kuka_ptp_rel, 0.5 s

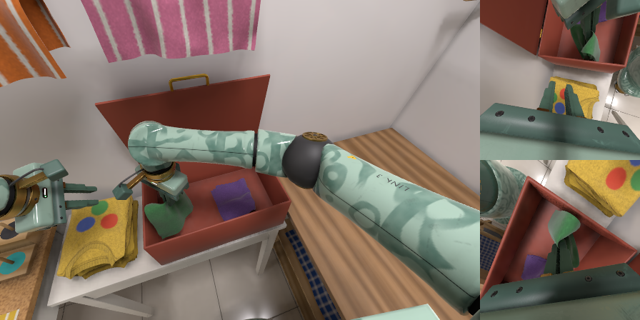R joints 77 -9 -84 68 101 -102 -36, 446 133 167, 0 10 -99, 58 81 8, 3. L joints 98 82 -105 133 79 -58 -10, 432 286 246, 48 -27 -84, -88 -16 -45, 20. Torso joints 327. Base. Head -9 49. Camera 147 -12 640, 65 -10 -75, -15 -99 0

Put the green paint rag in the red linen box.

R: PTP_REL {A1 -3.01, A2 3.16, A3 2.82, A4 3.25, A5 -3.49, A6 3.63, A7 -21.40}
R: GRIP(2.3)
